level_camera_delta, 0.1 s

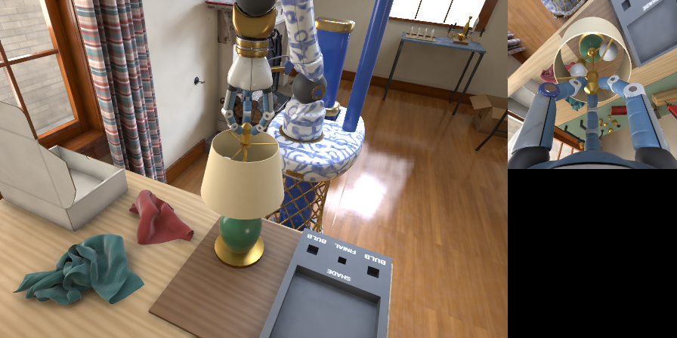R 6 303 587, -1 100 0, 3 0 -100, 20, tips 0 -18 147, 15 9 147, -16 9 147. Base. Camera 704, 4 58 82, 100 -7 0

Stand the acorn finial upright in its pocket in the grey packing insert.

R500498500501448500485t500511495i487491492m513493493 B500500500
